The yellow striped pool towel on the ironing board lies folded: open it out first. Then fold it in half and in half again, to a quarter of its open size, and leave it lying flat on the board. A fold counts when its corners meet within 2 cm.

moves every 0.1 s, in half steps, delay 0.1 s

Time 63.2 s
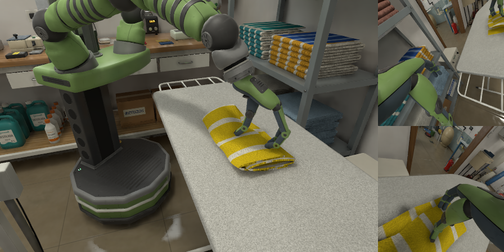C531 R538578369495600504580506441067t515499645i523581644m506581643e454501447 L522544531500600500413500550118t515527641i523390644m506390644e448428598

R502448497
R500442500
R499446502
R499462502m501500500
hold
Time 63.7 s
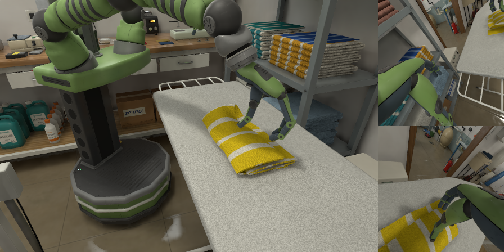C531 R539569368495600504580506441067t515500645i523581644m506582644e453499447 L522544531500600500413500550118t515527641i523390644m506390644e448428598

hold
hold
hold
R511496498494498491500t500502500i500497499m500497499
R530496492487496481500t500508501i500491500m500491500
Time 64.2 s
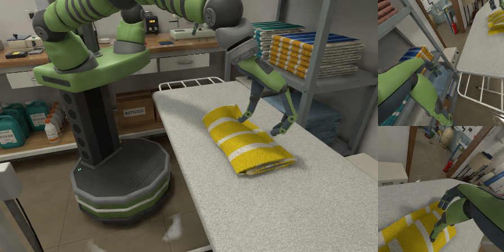C531 R539567368496600503580505441066t515500645i523581644m506581644e453498447 L522544531500600500413500550118t515527641i523390644m506390644e448428598

R552496485479494468500t500512501i500488500m500488500
R568498480471492458500t500512501i500488500m500488500
R575500477468490452500t500512501i500494500m500493500
R576500476466490451500t500504500i500497499m500498499
R564502479471492458500t500502500i500498500m500497500
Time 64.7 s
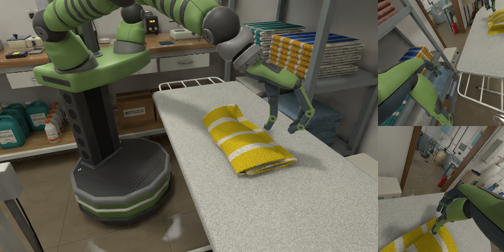C531 R554567363523597487581474448036t515517647i523567644m506567644e452497446 L522544531500600500413500550118t515527641i523390644m506390644e448428598

R546504484479496468500t500503501i500498500m500498500
R530504489485498477500t500501500i500501500m500500501
R522512496489496485500t500501500i500499500m500499500
R520514497490496486500t500506500i500496499m500498499
R517508493490496486500t500501500i500497501m500497500
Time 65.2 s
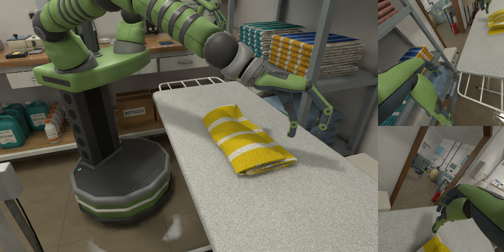C531 R562569361538589477577455454031t515519647i523565643m506565644e446500435 L522544531500600500413500550118t515527641i523390644m506390644e448428598

R511512491t500504500i500499500m500498500
R507522490496500492500t500497499
R504538498t500498500
R500550500
R493544500
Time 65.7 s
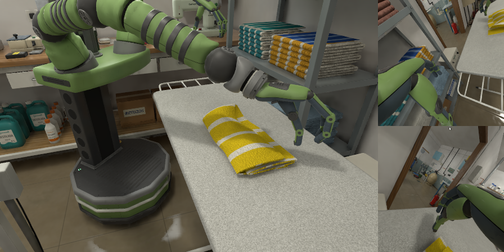C531 R565575359543587475575450456030t515519647i523564643m506563644e440510425 L522544531500600500413500550118t515527641i523390644m506390644e448428598

R487530498
R480516498
R473504496
R471498496e470494474
R472496495e475490480
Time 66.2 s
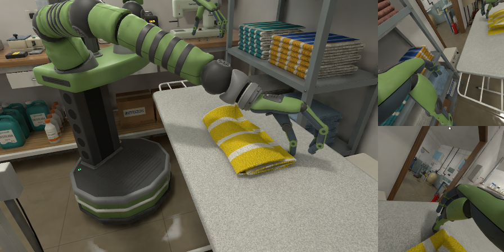C531 R561579358543587475575450456030t515519647i523564643m506563644e435513419 L522544531500600500413500550118t515527641i523390644m506390644e448428598

R481496499
R496492502
R508482506
R517468507
R516450509
